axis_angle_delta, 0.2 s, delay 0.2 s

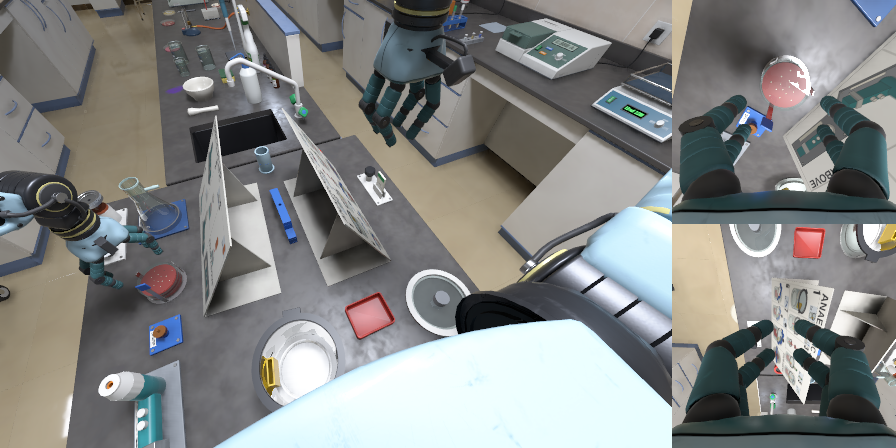R 388 -271 1311, 0 0 -100, 0 100 0, 21, tips 19 -18 131, 19 19 131, -19 19 131, -19 -19 131. L 545 252 1042, 0 0 -100, 52 -86 0, 76, tips 19 46 131, 19 -47 131, -19 -47 132, -19 48 132. Base. Camera 119 -33 1543, 52 -26 -82, -45 -89 0

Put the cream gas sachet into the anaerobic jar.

right rotation: -0.15 -0.99 -0.04 0.1; gripper: 2.1; thumb: 0.0 0.0 0.0; index: 0.0 0.0 0.0; middle: 0.0 0.0 0.0; ring: 0.0 0.0 0.0
left position: -0.8 0.2 0.2; rotation: 0.00 0.00 1.00 43.7; gripper: 4.4; thumb: 0.0 -1.8 0.0; index: 0.0 1.7 0.0; middle: 0.0 1.6 0.0; ring: 0.0 -1.6 0.0
base: 0.0 0.0 0.0
